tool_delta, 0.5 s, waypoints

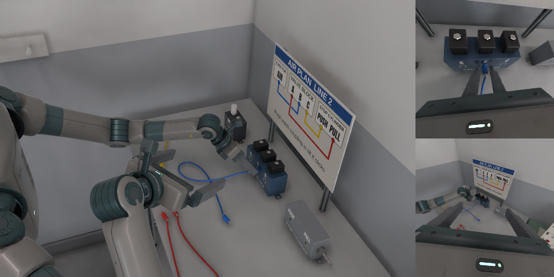R -23 638 664, 48 45 75, 81 9 -57, 128. L 173 1060 1107, 62 78 2, 34 -24 -91, 28. Base. Camera 1118, 1 64 77, 100 -1 0

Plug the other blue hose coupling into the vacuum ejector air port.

R500500500500500500500 L504509452491494521500 B500500500
